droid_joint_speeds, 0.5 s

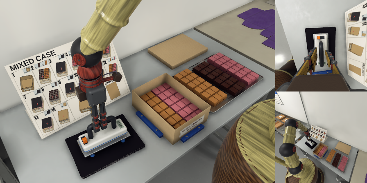R joints -35 22 36 87 3 34 -50, 498 341 141, 0 3 -100, 99 -12 0, 31. Torso joints 367. Base. Camera -6 545 778, 58 -43 -69, -60 -80 -1

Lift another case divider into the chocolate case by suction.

[0.01, -0.01, -0.01, 0.01, -0.02, 0.03, 0.01, 0.76, 0.000, 0.000, 0.000, 0.000]
